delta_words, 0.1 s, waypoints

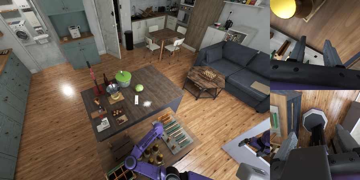R 783 903 238, 0 100 0, 77 0 -64, 94. L 164 1140 418, -1 100 0, -78 -1 62, 42. Base. Camera 1315, -3 73 68, 100 3 0

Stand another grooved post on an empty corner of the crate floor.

R right 1 tipaway 0 L right 88 down 6 away 6 cw 14 tipright 1 B500500500
